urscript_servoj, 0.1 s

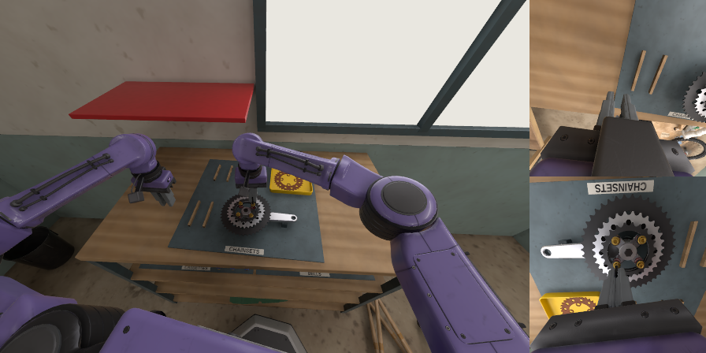R joints 101 -12 78 59 -42 -101 84, 490 142 105, 0 0 -100, -27 96 0, 4. L joints 95 92 91 120 -47 -118 75, 398 406 123, 0 0 -100, 13 -99 0, 16. Torso joints 729. Base. Head 13 46. Camera 129 18 597, 68 15 -72, 22 -98 0
servoj([1.7620, -0.2022, 1.3670, 1.0371, -0.7406, -1.7575, 1.4732]) # right
rq_move(244) # right
servoj([1.6636, 1.6002, 1.5898, 2.0886, -0.8257, -2.0568, 1.3165]) # left
rq_move(212) # left
set_torso([0.729])
set_base([0.000, 0.000, 0.0000])
set_head([0.2198, 0.7998])

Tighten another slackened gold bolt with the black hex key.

servoj([1.8004, -0.1989, 1.3142, 1.0499, -0.6984, -1.7129, 1.7795]) # right
rq_move(255) # right
servoj([1.6635, 1.5998, 1.5897, 2.0875, -0.8258, -2.0568, 1.3158]) # left
set_base([0.000, 0.000, -0.0004])
set_head([0.2184, 0.8005])
